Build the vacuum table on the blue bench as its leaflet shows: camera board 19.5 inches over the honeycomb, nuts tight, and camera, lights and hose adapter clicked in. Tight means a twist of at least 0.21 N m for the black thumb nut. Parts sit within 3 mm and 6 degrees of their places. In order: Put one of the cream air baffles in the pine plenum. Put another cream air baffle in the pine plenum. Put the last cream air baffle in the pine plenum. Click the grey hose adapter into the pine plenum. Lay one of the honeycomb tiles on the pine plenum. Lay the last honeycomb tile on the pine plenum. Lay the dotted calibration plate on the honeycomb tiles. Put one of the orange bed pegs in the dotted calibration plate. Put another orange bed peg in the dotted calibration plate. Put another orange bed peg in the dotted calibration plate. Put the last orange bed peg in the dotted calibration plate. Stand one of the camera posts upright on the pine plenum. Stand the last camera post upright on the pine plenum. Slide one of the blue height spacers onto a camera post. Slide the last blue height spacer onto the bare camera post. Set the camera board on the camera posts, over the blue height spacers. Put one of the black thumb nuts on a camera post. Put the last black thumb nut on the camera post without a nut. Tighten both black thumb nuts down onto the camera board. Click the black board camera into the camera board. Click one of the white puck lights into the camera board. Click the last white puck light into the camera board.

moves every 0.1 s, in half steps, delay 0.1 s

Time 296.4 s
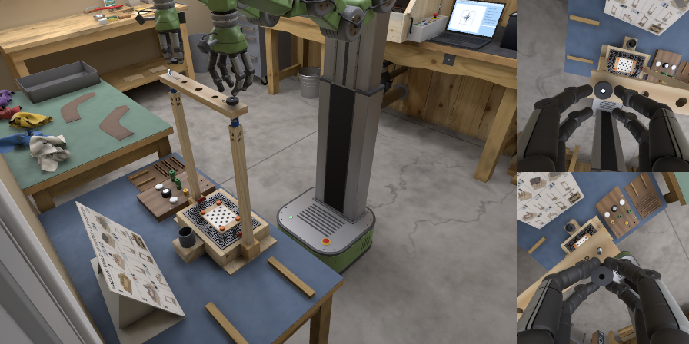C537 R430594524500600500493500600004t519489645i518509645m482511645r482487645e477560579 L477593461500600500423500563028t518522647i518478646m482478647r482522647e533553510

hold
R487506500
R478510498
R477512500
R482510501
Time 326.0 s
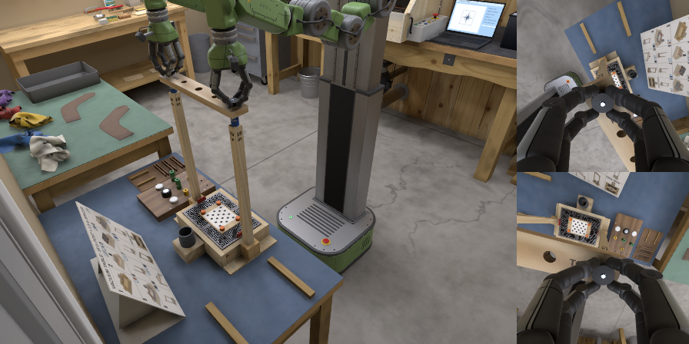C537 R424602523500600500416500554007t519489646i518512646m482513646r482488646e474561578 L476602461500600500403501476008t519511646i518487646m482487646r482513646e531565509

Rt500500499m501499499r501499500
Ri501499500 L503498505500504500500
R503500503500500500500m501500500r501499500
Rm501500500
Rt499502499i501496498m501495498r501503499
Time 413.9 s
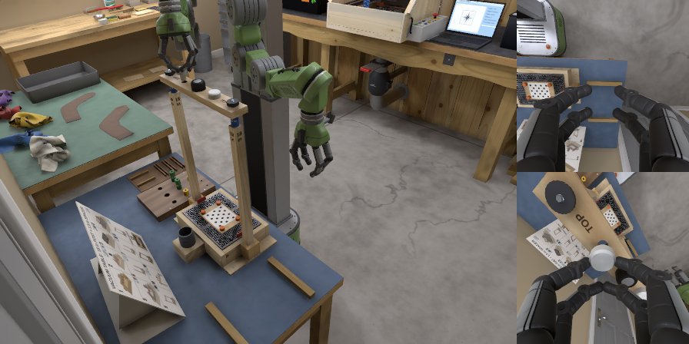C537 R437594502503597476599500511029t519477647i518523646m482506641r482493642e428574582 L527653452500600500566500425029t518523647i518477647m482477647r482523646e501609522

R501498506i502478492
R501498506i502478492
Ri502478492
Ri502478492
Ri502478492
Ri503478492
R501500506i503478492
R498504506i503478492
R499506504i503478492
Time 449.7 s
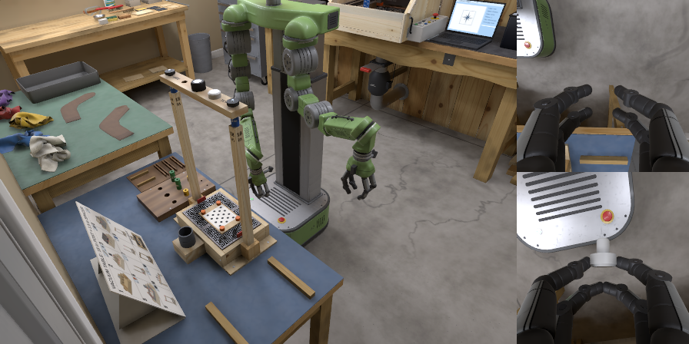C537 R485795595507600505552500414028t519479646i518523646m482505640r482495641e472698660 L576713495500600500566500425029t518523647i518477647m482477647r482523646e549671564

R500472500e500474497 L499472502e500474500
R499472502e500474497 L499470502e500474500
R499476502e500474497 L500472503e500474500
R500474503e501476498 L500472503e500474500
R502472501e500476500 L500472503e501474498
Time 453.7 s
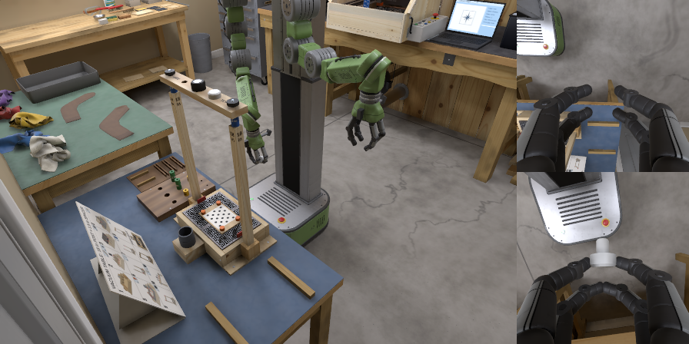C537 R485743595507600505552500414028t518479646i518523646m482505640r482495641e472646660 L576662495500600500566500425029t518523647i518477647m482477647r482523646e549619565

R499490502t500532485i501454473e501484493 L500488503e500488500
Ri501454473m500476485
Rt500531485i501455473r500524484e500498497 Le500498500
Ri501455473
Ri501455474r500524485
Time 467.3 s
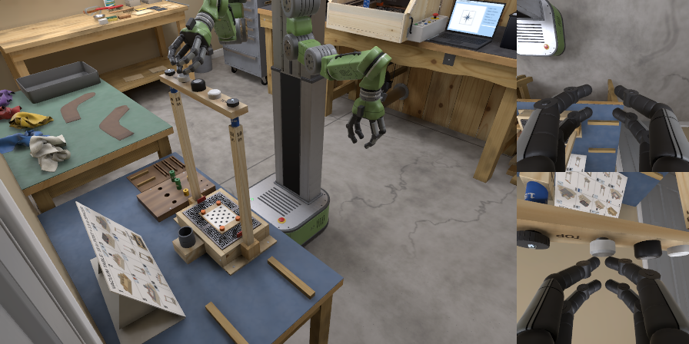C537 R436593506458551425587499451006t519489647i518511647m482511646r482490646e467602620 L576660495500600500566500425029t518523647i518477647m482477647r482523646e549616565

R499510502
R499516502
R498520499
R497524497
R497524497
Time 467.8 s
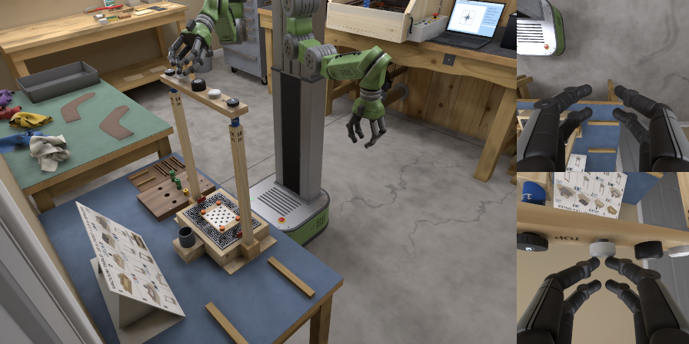C537 R436594506458550424587499451006t518489647i518511647m482511646r482490646e467603620 L576660495500600500566500425029t518523647i518477647m482477647r482523646e549616565

hold
Rt501500500
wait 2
R498528499
R498532499
R497536500
R496538499
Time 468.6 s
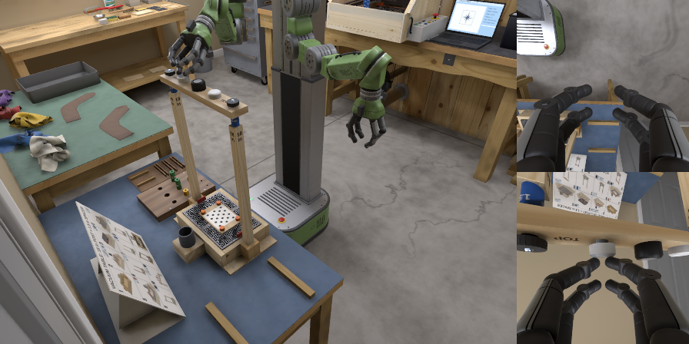C537 R436594506458549424587498451006t518489646i518511646m482511646r482490646e466603620 L576660495500600500566500425029t518523647i518477647m482477647r482523646e549616565

hold
R495538496t502500500
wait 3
R496538499
R497538500
hold
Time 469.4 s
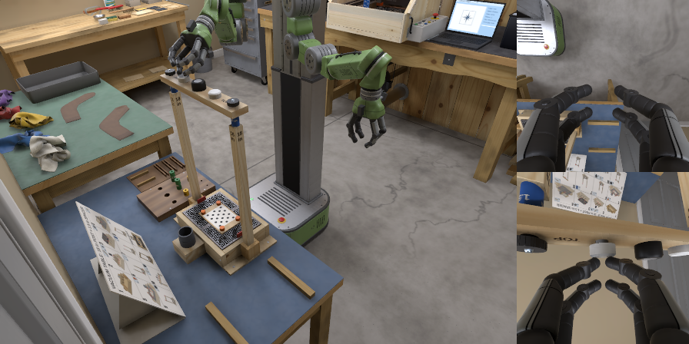C537 R436594506458548423587498451006t518489646i518511646m482511646r482490646e466604620 L576660495500600500566500425029t518523647i518477647m482477647r482523646e549616565

R496538499t503500500
Rt503500500
Rt503500501i500499501
R496538499
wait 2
R494544498t504499500
R493548497
R494552495i500499500
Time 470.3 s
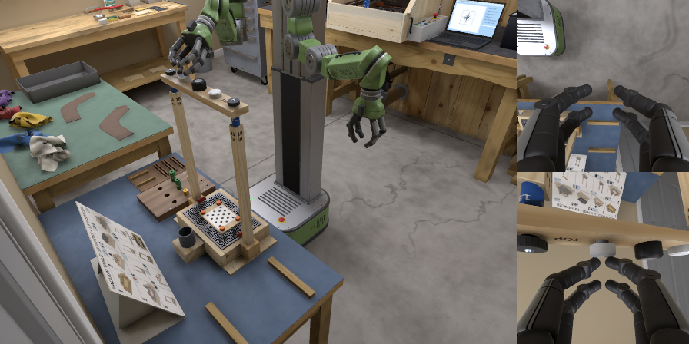C537 R437594507458548423587498451006t518489647i518511647m482511646r482490646e467604621 L576660495500600500566500425029t518523647i518477647m482477647r482523646e549616565

R492556494
Ri500499500
hold
hold
R494542495
R497526497
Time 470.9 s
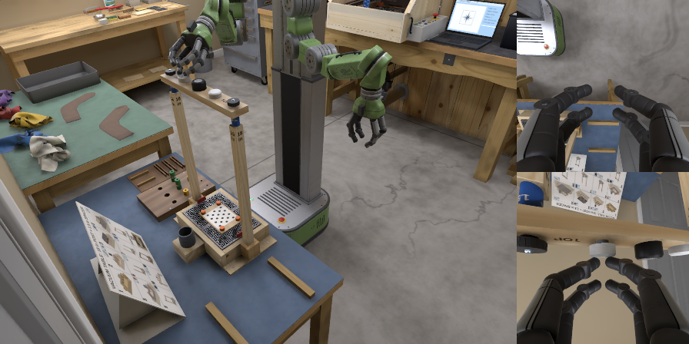C537 R436594507457547423587498451006t518489646i518511646m482511646r482490646e466604621 L577660495500600500566500425029t518523647i518477647m482477647r482523646e549616565

R496512499
R497498500
R500486503
R503478505
R502480507i500501500
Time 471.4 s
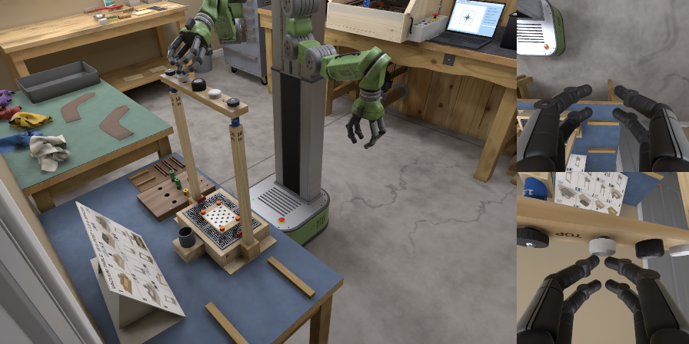C537 R436593506458551425587500451006t521488647i518510647m482511646r482490646e467601619 L576660494500600500566500425029t518523647i518477647m482477647r482523646e549616565

Rt498500500
Rt497501500
hold
hold
Rt499500500
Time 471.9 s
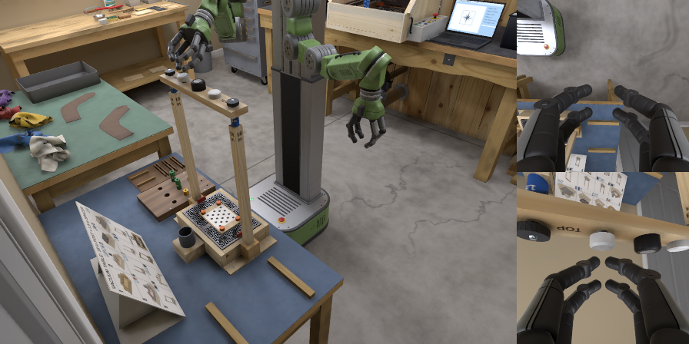C537 R436591506458551425587499451006t519489647i518511647m482511646r482490646e467600619 L576660495500600500566500425029t518523647i518477647m482477647r482523646e549616565

R500500503
hold
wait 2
R500490503e501492496 L500488503e500490497
R500474503e501478496 L500474503e500474497
R499460504e500464497 L500462503e500466497
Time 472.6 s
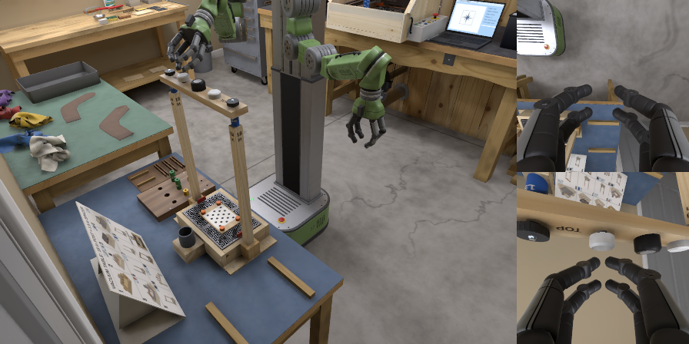C537 R436591506458551425587499451006t518489647i518511647m482511646r482490646e467600619 L576660495500600500566500425029t518523647i518477647m482477647r482523646e549615565

R501462506e498464499 L499464504e500466497
R501474506e500474500 L499474504e501474498
L499488504
hold
hold
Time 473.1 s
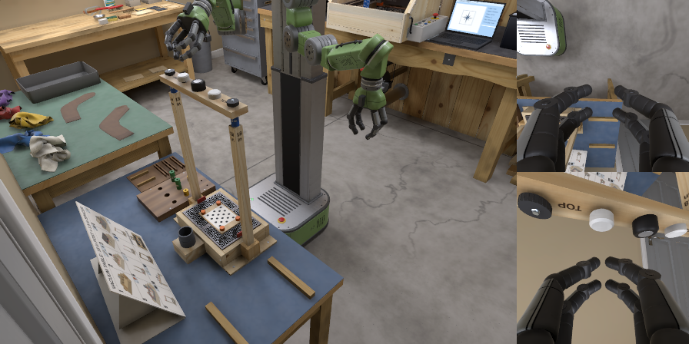C537 R436583506458551425587499451006t518489647i518511647m482511646r482490646e467592619 L576651495500600500566500425029t518523647i518477647m482477647r482523646e549608565

hold
hold
R503500512511492493500t500496500i500504500m500504500r500496500
R507504521524486489500t500490500i500509500m500510500r500490500
R510508526537478483500t500486500i500514500m500515500r500485500
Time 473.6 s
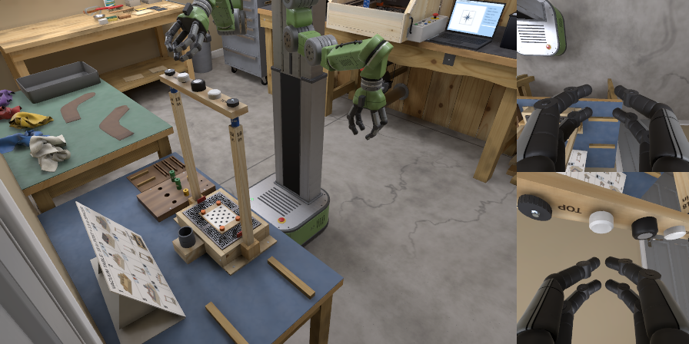C537 R436583507460554426588499453007t518489647i518512647m482511646r482489646e466591619 L576652495500600500566500425029t518523647i518477647m482477647r482523646e549608565

R512514530549472480500i500512500
R513514531555470480500t500493500
R515514533559468481500e471406456 Le500502497
R515516533561468485500t500499500
R515514533560470489500
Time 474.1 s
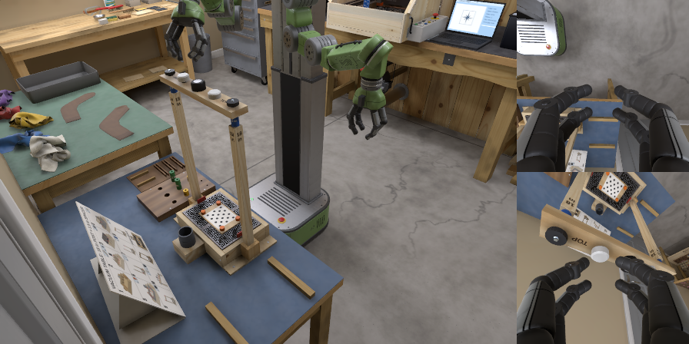C537 R441588514488586451597500476036t518474647i518525647m482526646r482475646e459572612 L576652495500600500566500425029t518523647i518477647m482477647r482523646e549608565

R515514533552472493500e489430443 Le500502497
R513508528544476497500
R508508522532484498500
R506504518521490499500
R504502514511494499500e501502480 Le501502496
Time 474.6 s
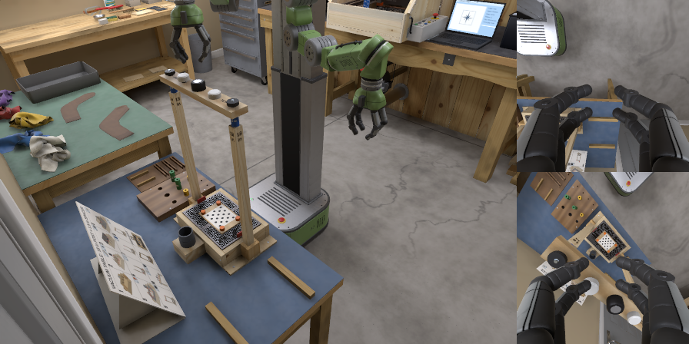C537 R444593522500600493600500499036t518474647i518526647m482526646r482474646e457551600 L576652495500600500566500425029t518523647i518477647m482477647r482523646e549608565

hold
hold
hold
hold
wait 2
R502498507
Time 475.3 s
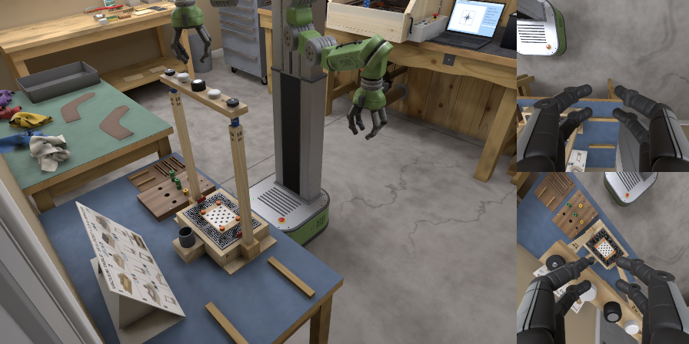C537 R445593523501600498600500502036t518474647i518526647m482526646r482474646e457551598 L576652495500600500566500425029t518523647i518477647m482477647r482523646e549609565

hold
R501500508
hold
hold
R501498506 B503502500
B513507499
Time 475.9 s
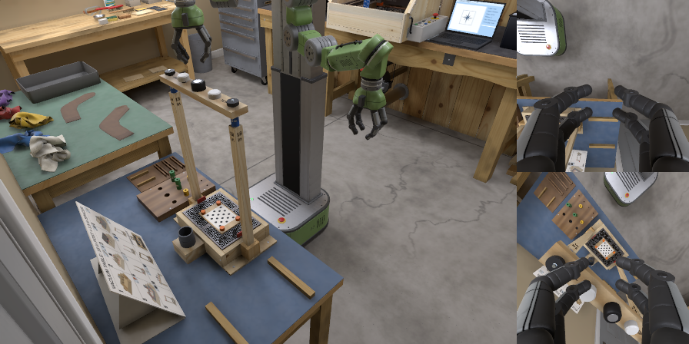C537 R445593523501600498600499502036t518474647i518526647m482526646r482474646e457551598 L576652495500600500566500425029t518523647i518477647m482477647r482523646e549609565

B525513497
R495504493502500501500 B532517496
B531516496
B524512497
B512506499
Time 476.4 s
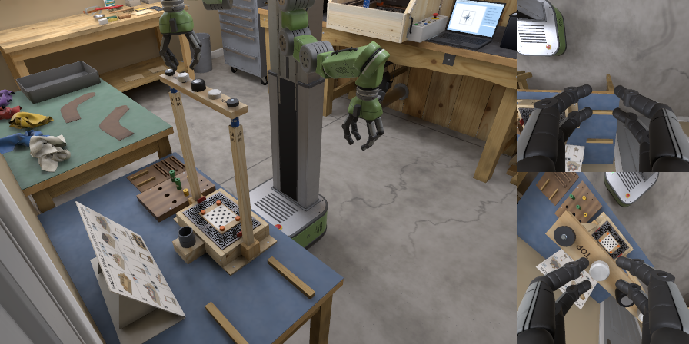C537 R437594508500600499600500501036t518474647i518526647m482526646r482474646e451551585 L568652478500600501565500424029t518523647i518477647m482477647r482523646e543609551

hold
hold
hold
hold
hold
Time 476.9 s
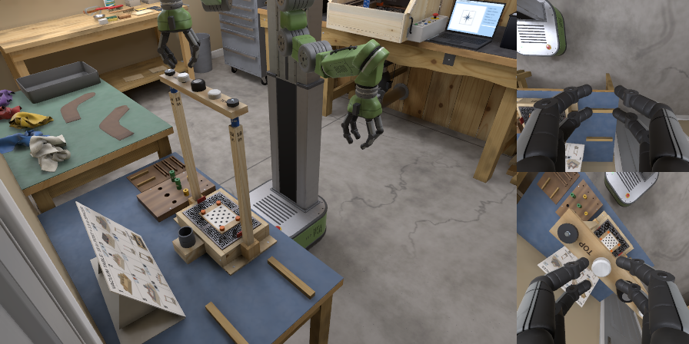C537 R438591510499600498600501501036t518474647i518526647m482526646r482474646e450551583 L569650480500600499565499424029t518523647i518477647m482477647r482523646e542609549

hold
hold
hold
hold
R507508521500500500500 L503494512
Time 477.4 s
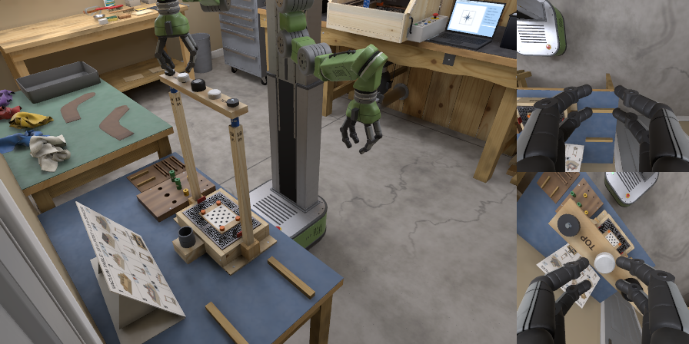C537 R436593507500600499600500501036t518474647i518526647m482526646r482474646e450551583 L567652477500600500565500424029t518523647i518477647m482477647r482523646e542609548

R507528516503500500500e501532493
R504534508e501538493 L498500499e501500493
R499528502
R499514502
hold
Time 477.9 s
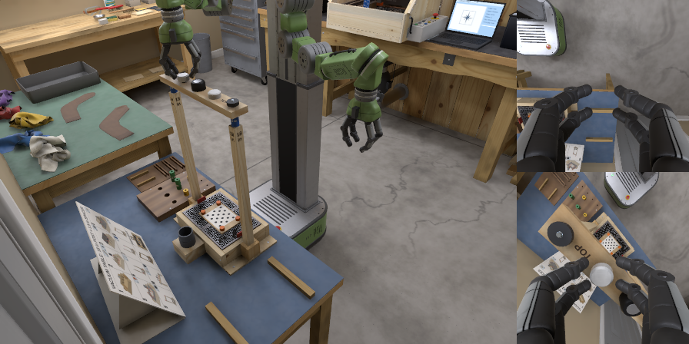C537 R437600509500600500600500501036t518474647i518526647m482526646r482474646e450557582 L567652477500600500565500424029t518523647i518477647m482477647r482523646e542609548

hold
hold
hold
Rt500503500i500497500m500497500r500502500
Rt500509500i500491500m500492500r500508500
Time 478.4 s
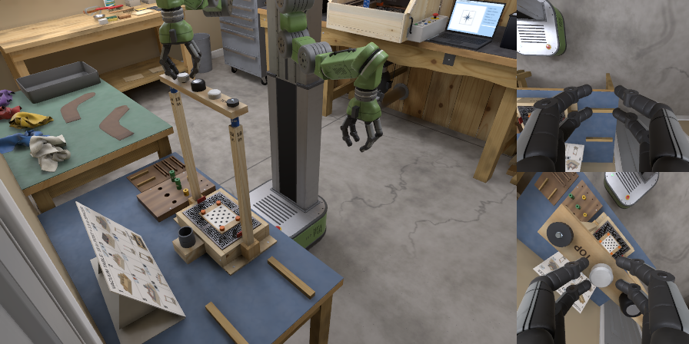C537 R438599509500600500600500501036t518474647i518526647m482526646r482474646e450558583 L568651478500600500565500424029t518523647i518477647m482477647r482523646e542609548

Rt500513500i500488500m500488500r500511500
Rt500508500i500489500m500489500r500512500
Rt500506500i500494500m500501500r500497500
Rt500503499i500496498m500494498r500506498
Rt500511495i500486493m500481492r500518492
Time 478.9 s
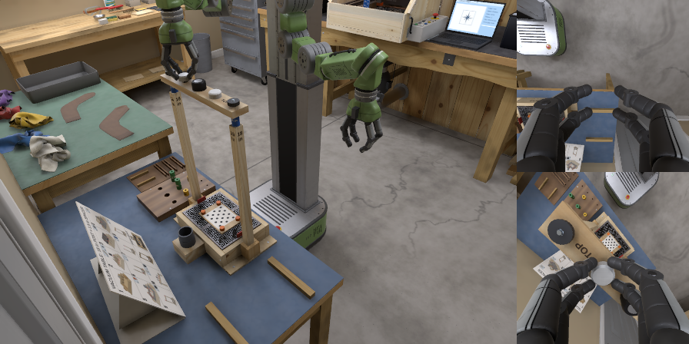C537 R437599509500600500600500501012t518486647i518514647m482520647r482480647e450558583 L567652478500600500565500424029t518523647i518477647m482477647r482523646e542609548

Rt500517490i500476486m500470486r500530486
Rt500514492i500480489m500474487r500526488
Rt500510495
Rt499508496i500483491m500477489
Rt499509496i500482490m500476488r500525488
hold
Rt499508496i500482491m500476489
Ri500483491m500477489r500524489
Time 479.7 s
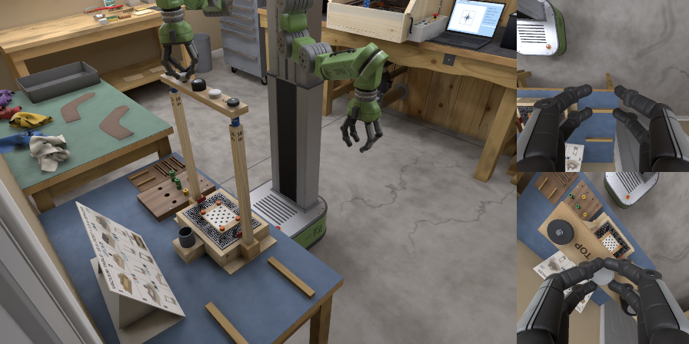C537 R438599509500600500600500501000t519495643i518508644m482515645r482483645e450558582 L567652478500600500565500424029t518523647i518477647m482477647r482523646e542609548

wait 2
R499492507
R499486507
R501480506
R501478506t499509495i500482490m500475488r500526488
R502478507t499511494i500479488m500473486r500529486
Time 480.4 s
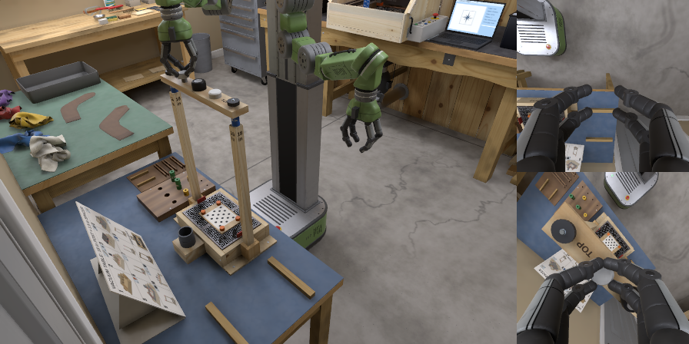C537 R437597508500600500600500501000t519495643i518508644m482515645r482483646e450556582 L567652477500600500565500424029t518523647i518477647m482477647r482523646e542609548

R502484507t499505497i500487493m500481491r500521491
R501490506
Ri500488494m500482492r500521491
hold
hold
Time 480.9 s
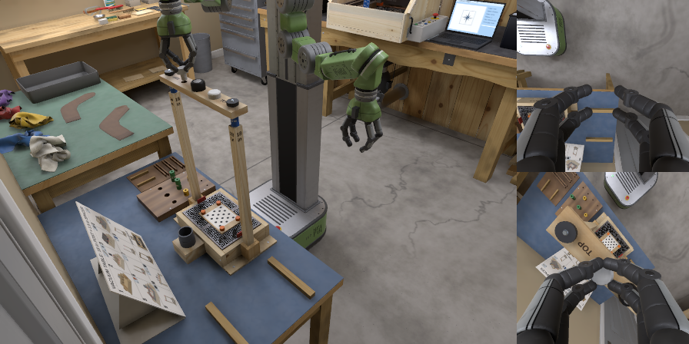C537 R437594509500600500600500501000t519495643i518507643m482514645r482483646e450552582 L567652478500600500565500424029t518523647i518477647m482477647r482523646e542609548

Ri500487493m500481491
hold
hold
R502500507502500501500
R502500507503500503500t499506497i500487493m500481491r500522490
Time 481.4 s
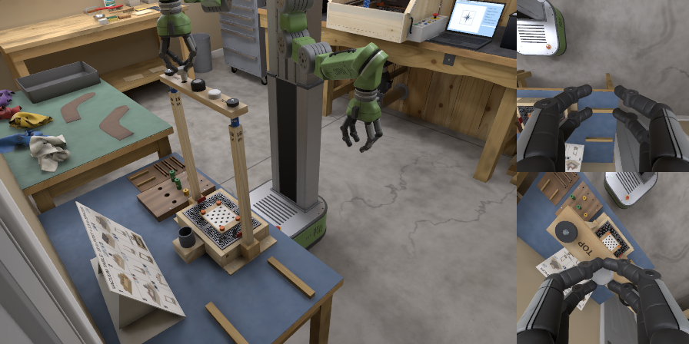C537 R437594509500600500600500501000t519494643i518507643m482514645r482483646e450553582 L567652478500600500565500424029t518523647i518477647m482477647r482523646e542609548

hold
R502498504500500503500
R502498504502500504500
hold
R502500507503500503500
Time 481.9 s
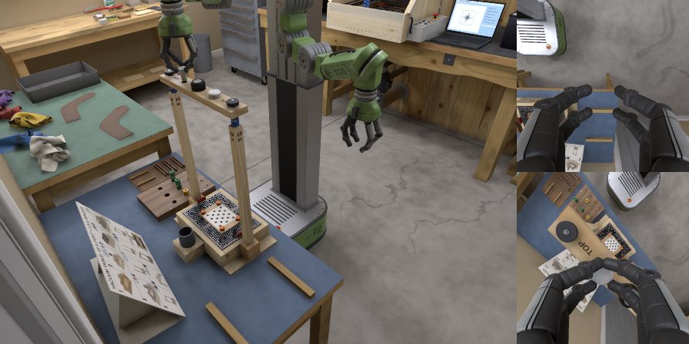C537 R438594508497600503600503501000t519494643i518507643m482514645r482483646e451551581 L567652478500600500565500424029t518523647i518477647m482477647r482523646e542609548

hold
R502498507502500504500
hold
R503498505500500503500
R502500507502500501500
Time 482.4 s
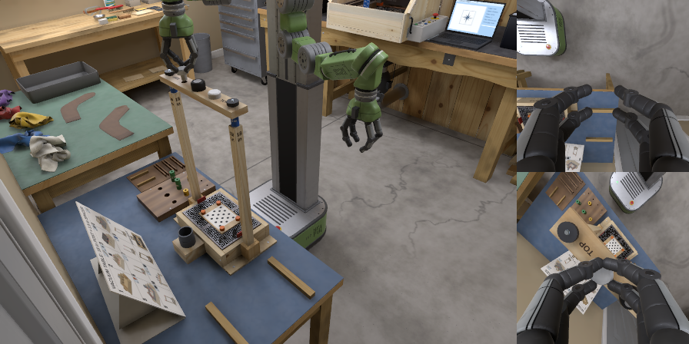C537 R438594508495600505600505501000t519494643i518507643m482514645r482483646e452549580 L567652478500600500565500424029t518523647i518477647m482477647r482523646e542609548

R502500507502500501500
R499500507502500501500
hold
R501498508
hold
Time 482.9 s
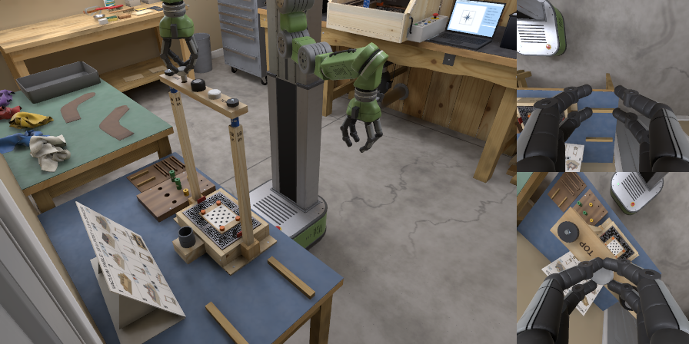C537 R438595508494600506600506501000t519494643i518507643m482514645r482483646e452548580 L567652478500600500565500424029t518523647i518477647m482477647r482523646e542609548

hold
R502498507499500502500
hold
R502500510497500503500
hold
